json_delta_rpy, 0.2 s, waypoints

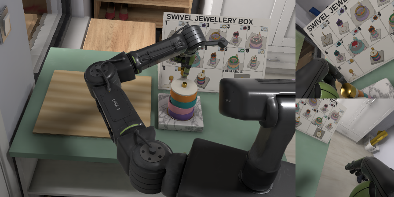R 382 -142 320, 0 0 -100, 100 0 0, 96, tips 15 -12 123, 21 106 124, 4 106 125, -13 107 122, -28 104 102. L 574 253 177, 1 0 -100, -93 -38 -1, 13, tips 16 -28 124, 15 -68 125, 7 -43 65, -10 -41 58, -22 -40 53. Base. Camera -504 105 951, 74 19 -65, 30 -95 7

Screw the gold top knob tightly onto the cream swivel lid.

{"right": {"position": {"x": -0.6, "y": -0.4, "z": 0.3}, "rotation": {"roll": 0.1, "pitch": -0.1, "yaw": 0.0}}, "left": {"position": {"x": 0.5, "y": -0.8, "z": -0.6}, "rotation": {"roll": 0.0, "pitch": 0.2, "yaw": 15.3}, "thumb": {"thumb_x": 0.1, "thumb_y": -1.1, "thumb_z": -0.2}, "index": {"index_x": 0.1, "index_y": 1.4, "index_z": -0.2}, "middle": {"middle_x": -0.1, "middle_y": 0.0, "middle_z": 0.4}, "ring": {"ring_x": -0.3, "ring_y": 0.5, "ring_z": 0.2}, "little": {"little_x": 1.0, "little_y": -0.1, "little_z": 0.5}}, "base": {"forward": -0.7, "left": -0.2, "turn_left": 0.0}}
